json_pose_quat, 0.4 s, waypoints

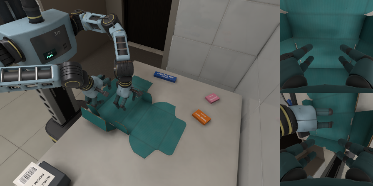R 496 -78 172, 1 53 -85, -2 -85 -53, 50, tips 19 -33 116, 19 33 117, -19 34 117, -19 -33 117. L 560 2 66, 0 0 -100, -1 -100 0, 64, tips 19 39 124, 19 -41 126, -19 -43 128, -19 42 128. Base. Camera 865 -425 684, -33 61 -72, 86 50 4
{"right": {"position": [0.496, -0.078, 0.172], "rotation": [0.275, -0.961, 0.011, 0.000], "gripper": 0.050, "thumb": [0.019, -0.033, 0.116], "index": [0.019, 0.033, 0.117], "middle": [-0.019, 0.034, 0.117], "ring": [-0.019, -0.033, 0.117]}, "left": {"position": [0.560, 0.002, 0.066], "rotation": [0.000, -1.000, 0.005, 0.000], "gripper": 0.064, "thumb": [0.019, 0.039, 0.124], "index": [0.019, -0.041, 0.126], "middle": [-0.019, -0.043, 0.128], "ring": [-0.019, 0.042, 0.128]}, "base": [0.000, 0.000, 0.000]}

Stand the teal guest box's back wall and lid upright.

{"right": {"position": [0.484, -0.066, 0.154], "rotation": [0.124, -0.992, 0.011, 0.000], "gripper": 0.039, "thumb": [0.019, -0.026, 0.112], "index": [0.019, 0.025, 0.112], "middle": [-0.019, 0.025, 0.113], "ring": [-0.019, -0.025, 0.112]}, "left": {"position": [0.562, 0.027, 0.088], "rotation": [-0.002, -1.000, 0.002, 0.002], "gripper": 0.031, "thumb": [0.018, 0.024, 0.109], "index": [0.019, -0.023, 0.109], "middle": [-0.019, -0.024, 0.109], "ring": [-0.019, 0.024, 0.109]}}
